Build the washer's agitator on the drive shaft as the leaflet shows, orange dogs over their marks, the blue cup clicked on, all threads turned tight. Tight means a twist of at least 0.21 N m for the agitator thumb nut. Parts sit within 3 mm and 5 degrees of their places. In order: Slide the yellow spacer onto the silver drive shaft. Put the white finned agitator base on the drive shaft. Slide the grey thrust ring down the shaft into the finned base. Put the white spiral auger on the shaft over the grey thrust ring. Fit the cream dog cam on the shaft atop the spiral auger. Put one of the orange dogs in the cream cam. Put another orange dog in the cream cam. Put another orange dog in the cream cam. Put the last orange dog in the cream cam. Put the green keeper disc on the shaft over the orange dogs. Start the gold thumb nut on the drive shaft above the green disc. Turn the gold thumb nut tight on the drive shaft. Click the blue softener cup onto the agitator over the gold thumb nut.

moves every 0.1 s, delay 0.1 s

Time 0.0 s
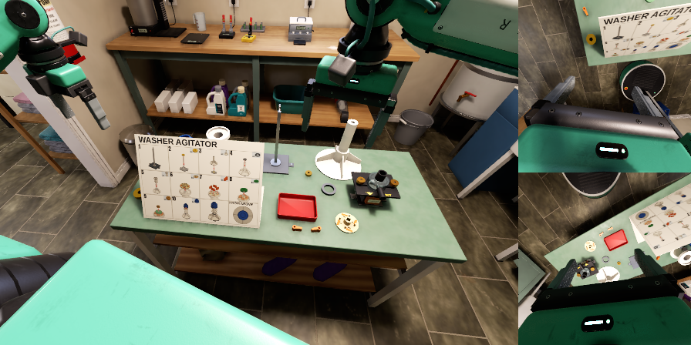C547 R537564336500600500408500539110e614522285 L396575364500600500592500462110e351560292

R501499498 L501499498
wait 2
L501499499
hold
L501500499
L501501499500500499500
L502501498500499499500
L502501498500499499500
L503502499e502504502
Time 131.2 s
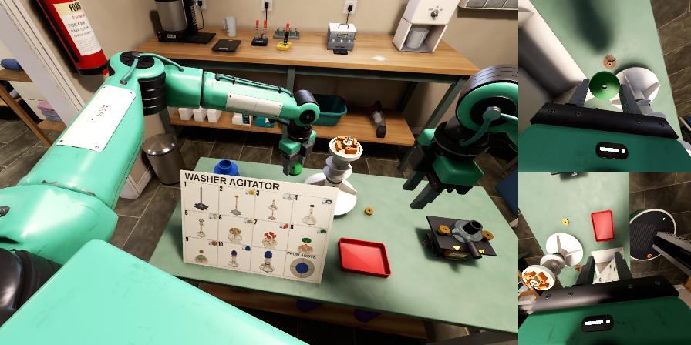C547 R579591319500600500487500401037e646552257 L530624378500600500578500563057e443547357

L519467506501509500500
L519469507500509500500
L524468509500510500500
L533464511500513500500e539488494
L541466513500514500500e549490491
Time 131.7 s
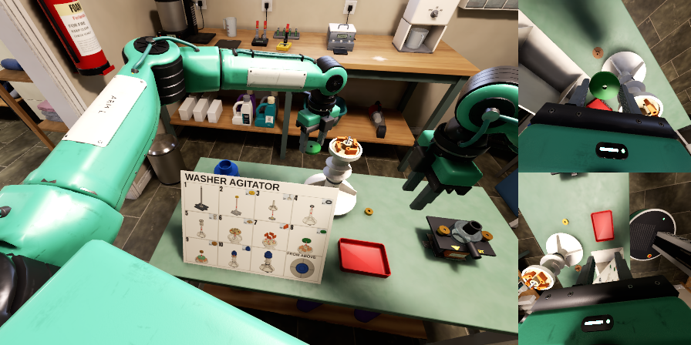C547 R579591318500600500487500401037e646552257 L543606383500600500588500547057e456541355

L545473515501514499500e555496489
L541484513501512499500
L530493510501509500500
L517498506501505500500
L506499503
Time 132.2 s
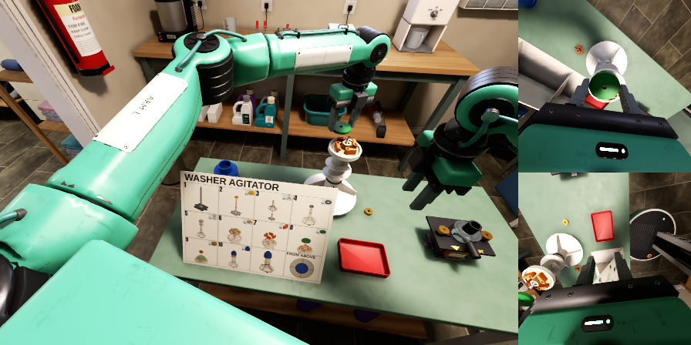C547 R579592318500600500487500401037e646552257 L562597389499600500596501527057e478541350

L500499500
hold
hold
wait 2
L497499500
hold
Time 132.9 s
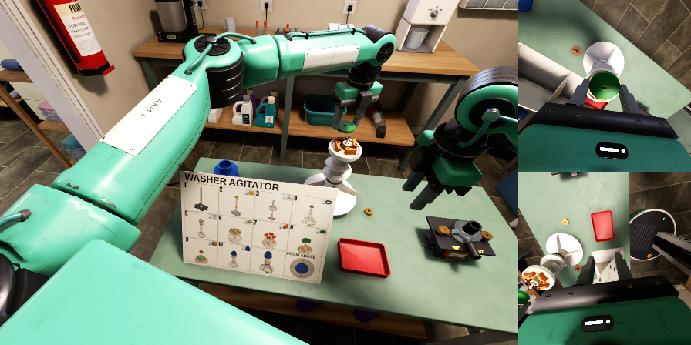C547 R579592318500600500487500401037e646552257 L563597390500600500596500526057e479541350

hold
hold
L501500489
L503501481
L504500478
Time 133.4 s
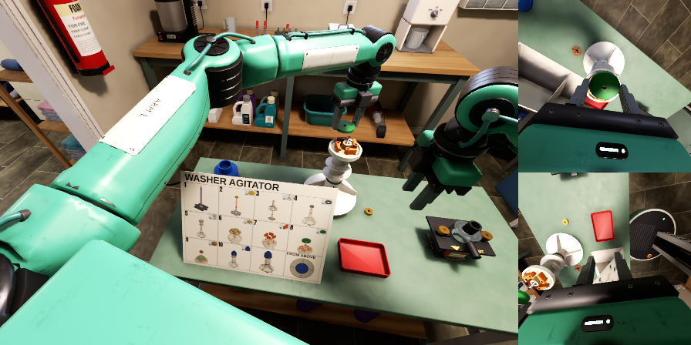C547 R579592318500600500487500401037e646552257 L564597387500600500596500526057e478541350

L503500482
L502500489
hold
hold
L498499499
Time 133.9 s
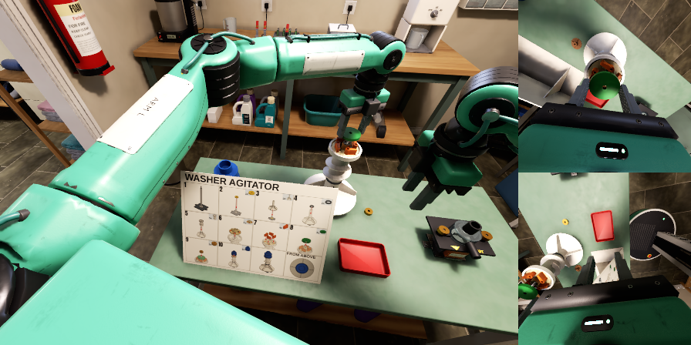C547 R579592318500600500487500401037e646552257 L565597382500600500596500526057e477540350

hold
L498501499
L498504499
L498506499
L499505499
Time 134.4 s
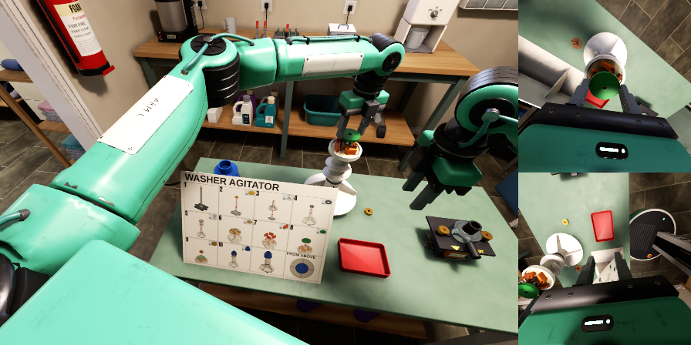C547 R579592318500600500487500401037e646552257 L565599382500600500596500526057e477541351

L499505499e504503499
L498506499e504502499
L498504500
L498504499
L498505499
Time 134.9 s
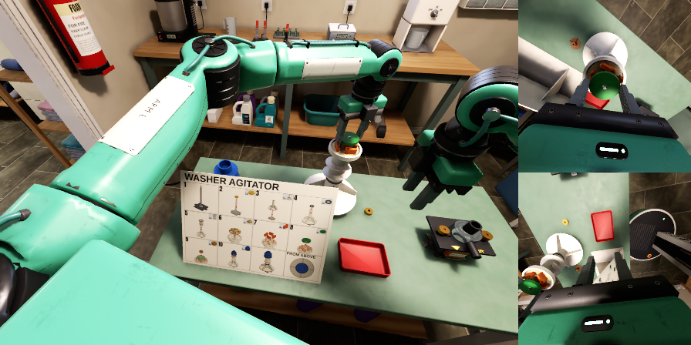C547 R579591318500600500487500401037e646552257 L565602382500600500596500526057e477542351

L498505499
L498505499
L498504500
L498502500
hold
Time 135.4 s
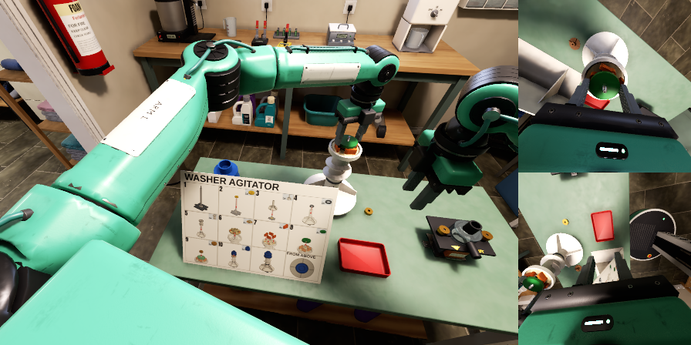C547 R579591318500600500487500401037e646552257 L565604382500600500596500526057e477543351

hold
R501509506500494500511 L498501499500500500510
R505521513500486500500 L498501499500500500509
R509533520500478500500
R512541525500473500500 L499497500
R513546528500470500500 L498485499
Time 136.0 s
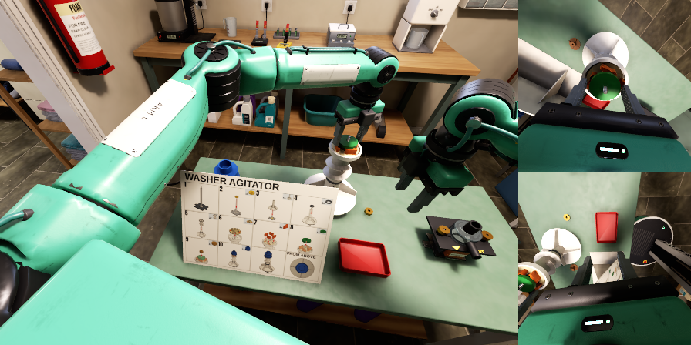C547 R583604326500600500515500401048e645559259 L565605382500600500596500526066e477543351

R514547529501468500500 L495475496
R513547529501468500500 L479475487
R514548529501467500500e490519512 L462481477e458484509
R513549530501467500500e488518514 L450488472e447485510
R513548530501468500500 L446493469e445490508
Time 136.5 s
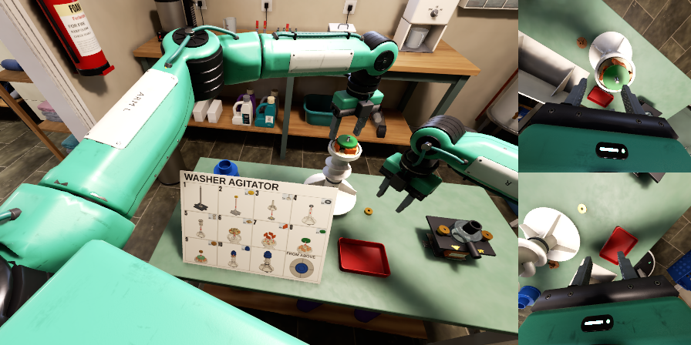C547 R590627340499600499563500423048e641569264 L555595376500600501596500526066e461535354

R514549530501468500500 L445495467499500500500e444494505
R515548530502468500500 L446495467e446494501
R514544528502470500500 L446495467
R512539524501473499500 L447495467
R508530519501479499500 L450495469
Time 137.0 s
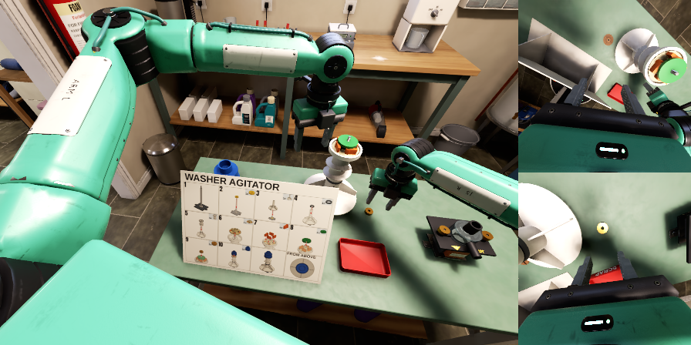C547 R598652356499600500595501468048e632579273 L528593359501600501596499526066e432532354

R506521513501485500500 L454496472
R503509507501493500500 L465497478
L477498484
L488498491e491498497
hold
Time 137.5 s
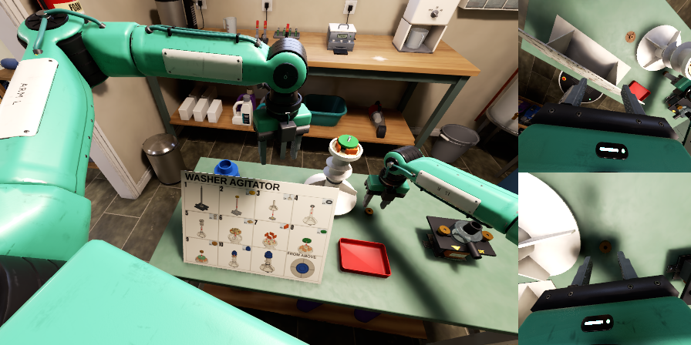C547 R601660361500600500599500486048e629582275 L510591348500600500596499526066e417532351

hold
hold
R500499499
hold
L501499498
hold
